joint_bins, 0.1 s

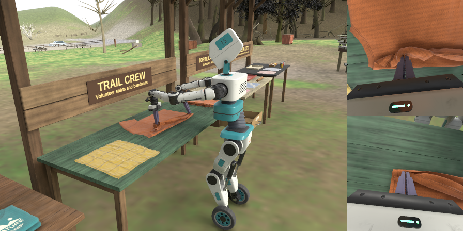R joints 81 18 -96 38 101 -102 22, 513 -229 839, -45 1 -90, 2 100 0, 3. L joints 79 24 -80 51 82 -93 26, 587 228 866, -10 -1 -99, -1 -100 1, 4. Torso joints 363. Base. Camera -664 2060 1654, 48 -82 -31, -86 -50 -2

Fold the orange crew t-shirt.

127 123 128 118 127 127 123 2 127 121 128 113 127 131 121 0 128 128 128 128
